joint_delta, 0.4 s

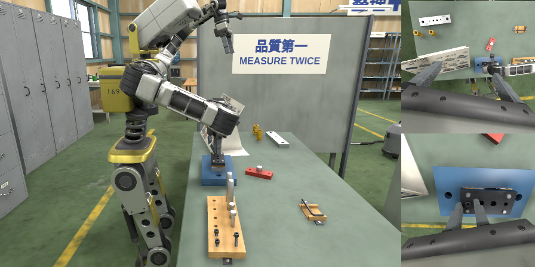R joints 66 9 -91 101 -114 90 79, 331 37 89, 0 0 -100, 22 -97 0, 25. L joints 153 47 -113 99 -55 94 32, 395 210 520, 28 -9 -96, -30 -96 0, 110. Torso joints 472. Base. Camera 232 -1042 509, 2 95 -30, 100 -2 0

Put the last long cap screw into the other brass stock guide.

R513500511512515514504500 B500500500
